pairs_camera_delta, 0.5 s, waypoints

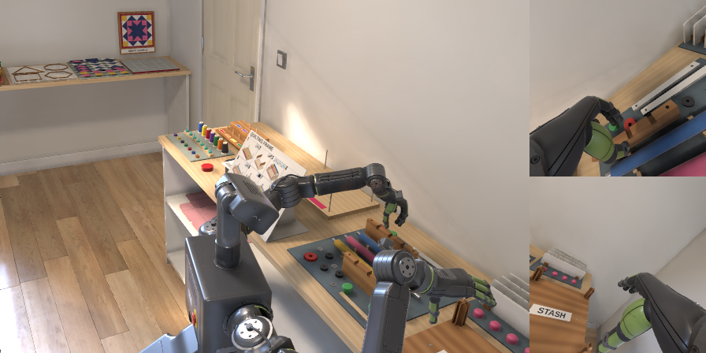R 413 279 1129, 36 79 49, 91 -42 1, 96, tips 15 -12 123, 21 106 124, 4 106 125, -13 107 122, -28 104 102. L 443 162 1829, -6 90 44, -88 16 -45, 36, tips 15 -21 124, 24 -72 125, 6 -73 125, -9 -40 65, -21 -39 59. Base. Camera 1857, 6 -90 -44

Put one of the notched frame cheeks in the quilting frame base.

R: position x=+0 y=+0 z=+0 rotation rx=-0.1 ry=+0.0 rz=+0.0 | L: position x=+7 y=+17 z=+11 rotation rx=-0.1 ry=+0.1 rz=-0.3 grip=+4 thumb thumb_x=+0 thumb_y=+2 thumb_z=+0 index index_x=+0 index_y=-3 index_z=+0 middle middle_x=+1 middle_y=-1 middle_z=+0 ring ring_x=-1 ring_y=+0 ring_z=+0 little little_x=+0 little_y=+0 little_z=+0 | base forward=+0 left=+0 turn_left=+0.0
